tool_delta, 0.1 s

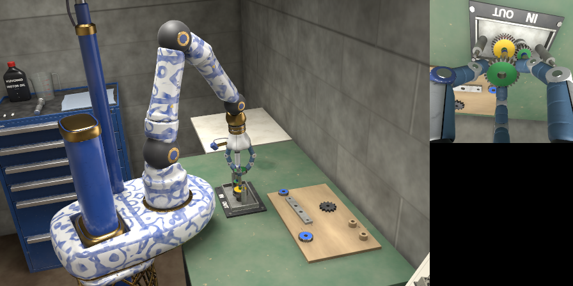R 41 743 1363, 3 100 1, 16 -2 99, 40, tips 0 -28 146, 25 15 146, -23 14 146. Base. Camera 891, -3 42 91, 100 7 0

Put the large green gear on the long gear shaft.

R503504506502503501485t500515494i481489491m520488490 B500500500
